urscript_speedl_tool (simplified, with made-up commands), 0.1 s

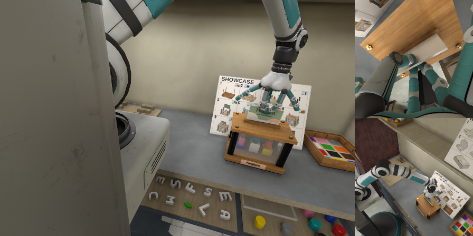R 368 252 596, -2 100 -1, -32 -1 -95, 1, tips 0 -7 146, 112 -36 129, 6 7 147, -6 7 147, -113 -36 129. Base. Camera 486, 3 46 89, 100 -6 0

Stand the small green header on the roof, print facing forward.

speedl(in_tool([-0.006, -0.002, 0.022, 0.00, 0.00, 0.00]), a=5)
rq_move(232)
set_thumb([0.000, 0.000, 0.000])
set_index([0.000, 0.000, 0.000])
set_middle([0.000, 0.000, 0.000])
set_ring([0.000, 0.000, 0.000])
set_little([0.000, 0.000, 0.000])
set_base([0.000, 0.000, 0.00])
